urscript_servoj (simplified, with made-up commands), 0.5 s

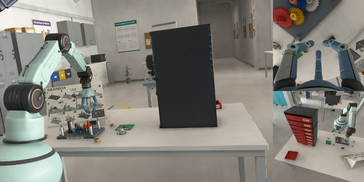R joints -27 39 79 -6 53 -11, 498 267 119, -1 -1 -100, 75 67 -1, 29, tips 0 -23 146, 20 11 147, -19 11 146. Torso joints 205. Base. Camera -524 -1008 472, 75 64 -16, 63 -77 -12
servoj([-0.4773, 0.6797, 1.3852, -0.1115, 0.9324, -0.1900])
rq_move(203)
set_thumb([0.000, -0.023, 0.146])
set_index([0.020, 0.011, 0.147])
set_middle([-0.019, 0.011, 0.146])
set_torso([0.205])
set_base([0.000, 0.000, 0.0000])

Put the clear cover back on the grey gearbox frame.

servoj([-0.4945, 0.9356, 1.0227, -0.1052, 1.0347, 0.0801])
set_middle([-0.020, 0.011, 0.147])
